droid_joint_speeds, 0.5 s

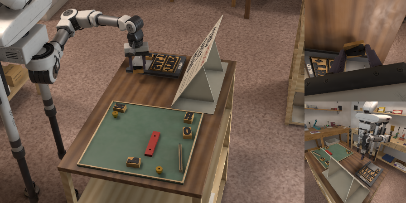R joints -98 98 78 115 77 97 51, 573 278 82, 0 -1 -100, -94 -35 0, 49. Torso joints 612. Base. Camera 1181 -1363 1226, -25 75 -61, 96 28 -5

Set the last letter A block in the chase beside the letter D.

[-0.07, -0.08, 0.09, -0.62, 0.19, 0.03, 1.30, 0.64, 0.000, 0.000, 0.000, 0.000]
